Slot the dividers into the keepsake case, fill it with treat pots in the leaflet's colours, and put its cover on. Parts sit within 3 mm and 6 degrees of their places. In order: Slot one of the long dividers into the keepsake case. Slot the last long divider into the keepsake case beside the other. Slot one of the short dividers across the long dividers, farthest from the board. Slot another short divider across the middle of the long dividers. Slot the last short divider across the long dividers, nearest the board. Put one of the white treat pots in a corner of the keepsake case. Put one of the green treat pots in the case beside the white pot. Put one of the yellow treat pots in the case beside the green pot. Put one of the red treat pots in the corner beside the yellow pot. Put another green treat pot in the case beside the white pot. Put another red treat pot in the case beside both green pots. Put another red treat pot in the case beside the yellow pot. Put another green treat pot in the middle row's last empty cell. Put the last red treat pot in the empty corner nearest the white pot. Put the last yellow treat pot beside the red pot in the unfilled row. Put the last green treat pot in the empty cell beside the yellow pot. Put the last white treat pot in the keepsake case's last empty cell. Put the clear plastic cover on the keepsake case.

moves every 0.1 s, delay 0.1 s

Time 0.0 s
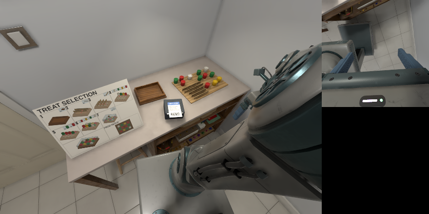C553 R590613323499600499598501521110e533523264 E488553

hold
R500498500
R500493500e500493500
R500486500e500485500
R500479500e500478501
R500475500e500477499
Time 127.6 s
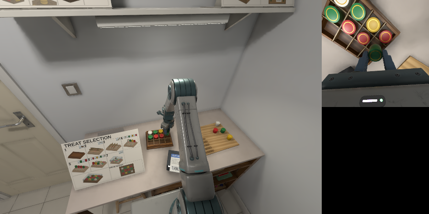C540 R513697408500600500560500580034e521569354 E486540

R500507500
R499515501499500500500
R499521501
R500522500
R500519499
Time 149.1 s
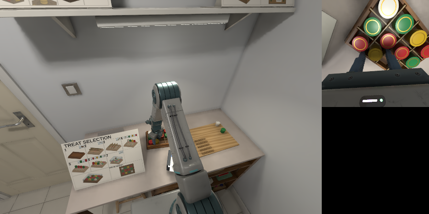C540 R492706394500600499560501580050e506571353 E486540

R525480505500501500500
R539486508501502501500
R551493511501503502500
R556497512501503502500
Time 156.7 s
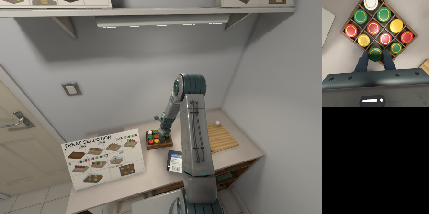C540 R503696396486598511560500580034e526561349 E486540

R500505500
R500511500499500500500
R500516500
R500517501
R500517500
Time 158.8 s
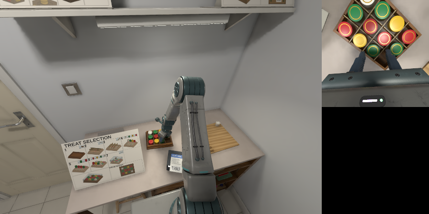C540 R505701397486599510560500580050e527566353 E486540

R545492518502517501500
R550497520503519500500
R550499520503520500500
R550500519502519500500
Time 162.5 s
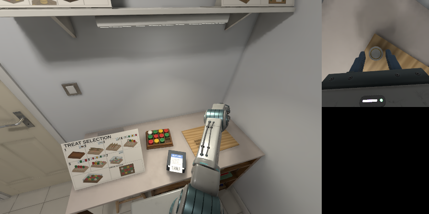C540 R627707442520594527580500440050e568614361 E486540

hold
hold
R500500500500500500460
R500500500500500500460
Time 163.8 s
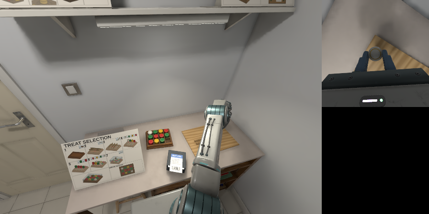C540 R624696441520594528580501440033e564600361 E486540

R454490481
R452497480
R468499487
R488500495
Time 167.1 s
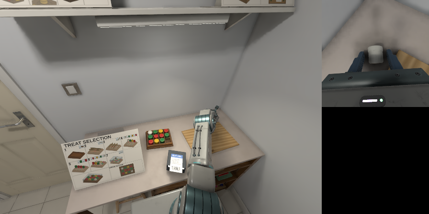C540 R622715461539577551579500439054e558627366 E486540

R500499500500500500460
R500500500500500500460
R500500500500500500464
hold
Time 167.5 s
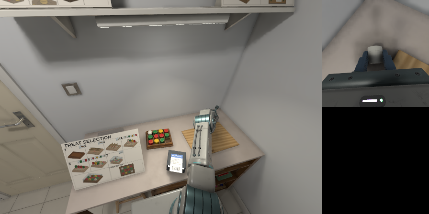C540 R622715461539577551579500439034e558627366 E486540

R500499500
R500494500
R500486500
R497477497
R491473493500501500500
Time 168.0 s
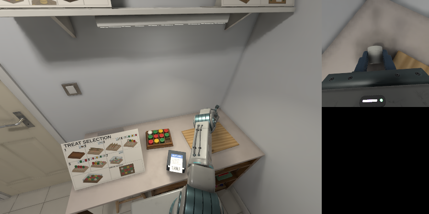C540 R622712461539577551579500439034e558625366 E486540

R480476484500510500500
R471484475499521500500
R465491468499531500500
R464495466500535500500
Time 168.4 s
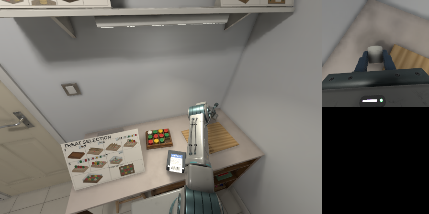C540 R613703453547577543567500426034e536611370 E486540

R464497465501536499500
R463499464500536499500
R461499464500537499500
R460500464500537500500
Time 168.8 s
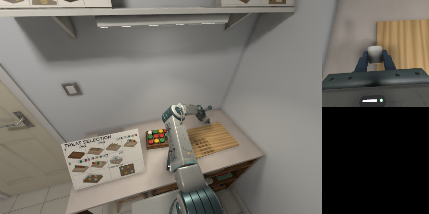C540 R601702441561577520530500405034e514619369 E486540

R459502464500536500500
R459504464500535500500
R463510467499529500500
R469516474499521500500
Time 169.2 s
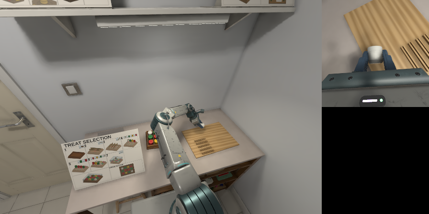C540 R585703427563577489481501402034e500626366 E486540

R480519483499511500500
R490517492
R497513497500501500500
R499510499
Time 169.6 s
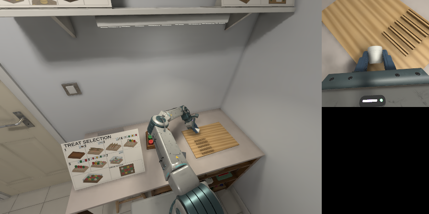C540 R576709419560577476463500407034e496631365 E486540

R500507500
R500504500
R500502500
hold
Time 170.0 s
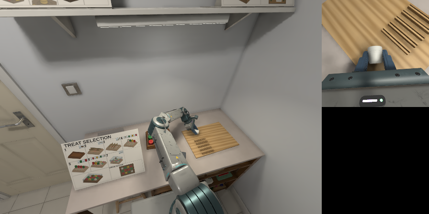C540 R576712419560577476463500407034e497633365 E486540

hold
R500500500
hold
R500500500500500500520
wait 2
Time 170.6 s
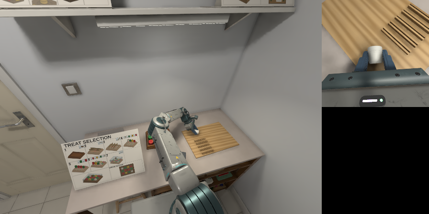C540 R575712419560577476463500407051e497633365 E486540

hold
R500500500500500501500
R500498500502500505500
R499496500504500509500
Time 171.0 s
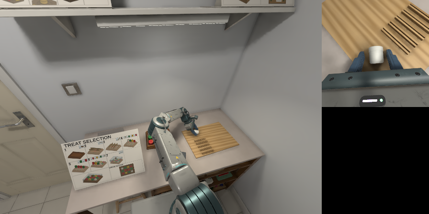C540 R575712419559577476463500407054e497632365 E486540

R499495500506500514500
R498496500507500518500e515467507
R499496500508500522500e523459506
R499496500509500525500e532457506
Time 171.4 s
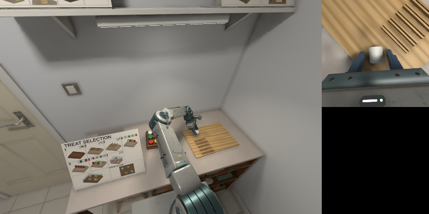C540 R575711419545588482463500407054e500622366 E486540

R501497499510500526500
R502497499511501527500
R501499499511501527500
R501499499511500527500
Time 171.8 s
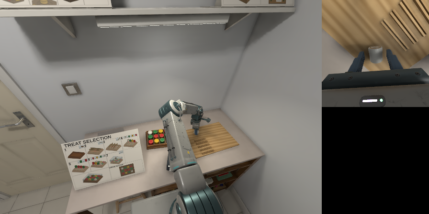C540 R575710419511599495463500407054e515606368 E486540

R501502499510500527500
R501503499510500527500
R500503499510500527500
R499503499510500526500
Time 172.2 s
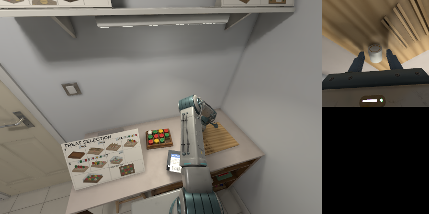C540 R575710419471595512463500407054e544599366 E486540

R499504500510500524500
R498505501508500521500e537520493
R497504501507500518500
R496504501506500515500
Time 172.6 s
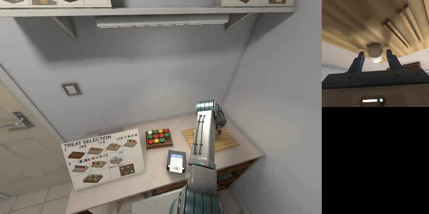C540 R575711419446581522463500407054e557604364 E486540

R497504500504500512500
R497503500503500508500
hold
hold
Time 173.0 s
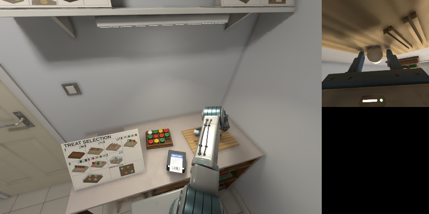C540 R574712419433569527463500407054e565610362 E486540

hold
R501500500500500500460
R500500500500500500460
R500500500500500500460
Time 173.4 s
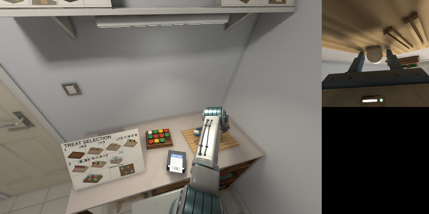C540 R573712420432568527463500407049e566610362 E486540

R500500500500500500490
R500500500500500500490
R500497500500500500490
R500494500
R500490500499500497500
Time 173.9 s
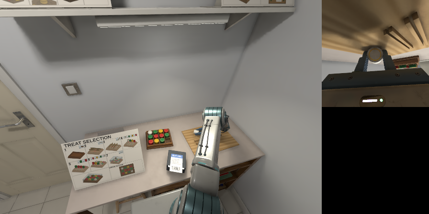C540 R573712420432568527463500407034e566610362 E486540

R501488499497500492500
R501488500494500485500
R501490500492500480500
R501493500490500476500
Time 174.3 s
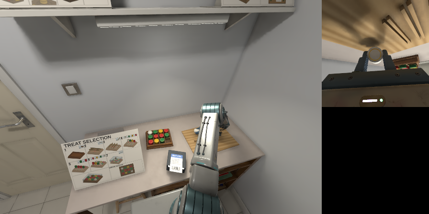C540 R574708420440576525462500407034e560603363 E486540

R502495499489500473500
R501497499488500471500e438492509
R501498500488500470500
R501500500488500469500
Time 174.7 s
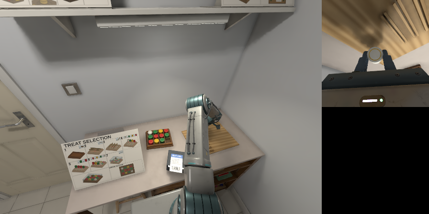C540 R574706419470595512462500407034e540596366 E486540

R502499500488499469500
R502499500488499469500
R501500501488500469500
R501502501488500470500
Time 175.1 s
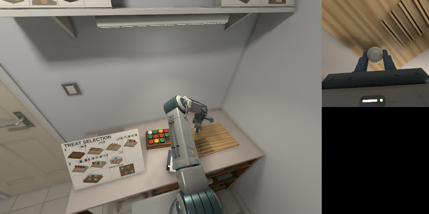C540 R575706419511599495463500407034e516602368 E486540

R501503501489500471500
R500505500490500475500
R500506500492500478500
R500508500494500484500
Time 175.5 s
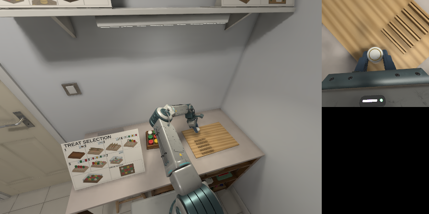C540 R575707419551584479462500407034e498625365 E486540

R500509500496500490500
R500508500498500495500
R501507500
R500505500
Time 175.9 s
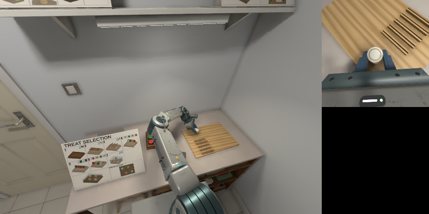C540 R575710419562575475462500407034e496633364 E486540

R500505500
hold
hold
R500501499500500500516
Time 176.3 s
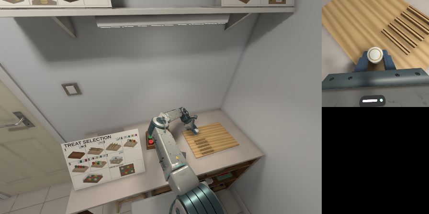C540 R576712419562575475462501407034e497633365 E486540

hold
hold
hold
hold
R500499501501500503500
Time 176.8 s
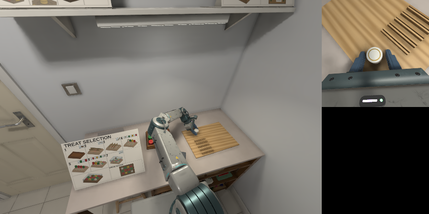C540 R575712419562575475462500407050e497633365 E486540

R500498501503501506500
R500496500505502511500
R499495500507503516500e509469506
R499494500509503520500
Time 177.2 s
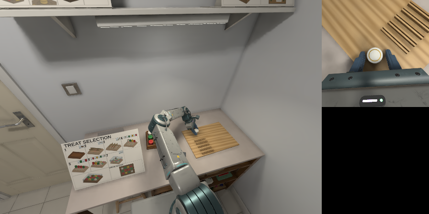C540 R575711419550584479460501408050e499625366 E486540

R500495500510504522500
R500496500511504523500
R499498500511504523500
R499499500510503521500
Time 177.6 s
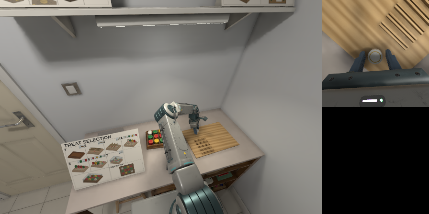C540 R575709419525596489456501410050e507613368 E486540

R499499501508503518500
R499499501506502513500
R499499501504502508500
R499500500502501504500
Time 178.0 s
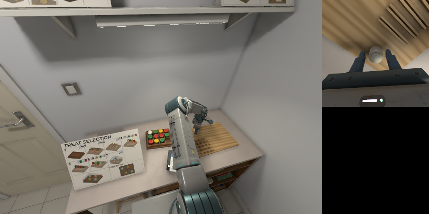C540 R574709420502600500452501412050e521601368 E486540

hold
hold
R500500499500500500460
R500500499500500500460
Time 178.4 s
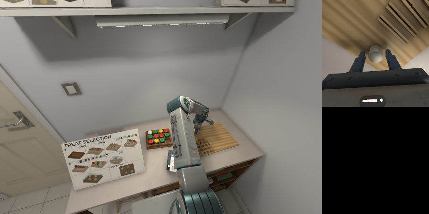C540 R574708420500600500452501412050e522601368 E486540

R500500500500500500460
R500500500500500500490
R500497500500500500490
R500491500500500500490
R499482500
